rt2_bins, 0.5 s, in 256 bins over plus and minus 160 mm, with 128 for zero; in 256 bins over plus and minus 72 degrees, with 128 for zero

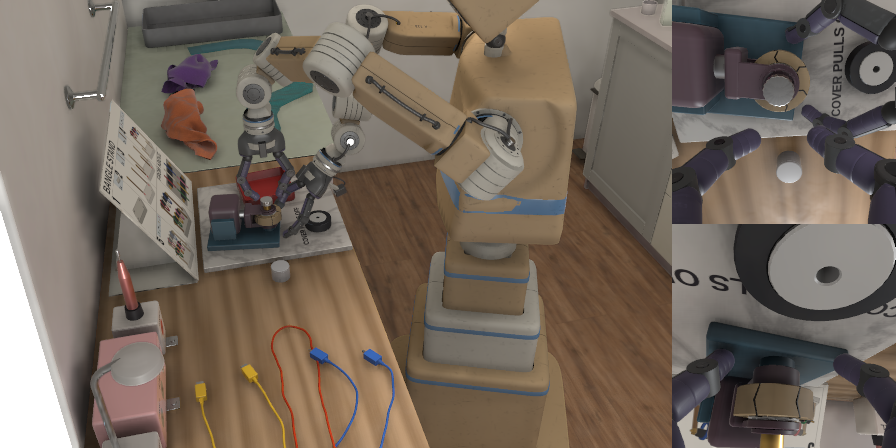R 449 100 841, 58 34 -74, -52 85 -2, 70, tips 0 -43 146, 0 43 146. L 464 134 936, -1 0 -100, -93 -36 1, 32, tips 0 25 146, 0 -24 146. Base. Camera 76 1286 1711, 17 -80 -58, -98 -18 -4

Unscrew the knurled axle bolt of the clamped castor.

0 128 128 128 128 128 128 117 128 128 128 128 128 128 135 112 105 128 128 116 188 128 128 128 128 128 128 128 128 128
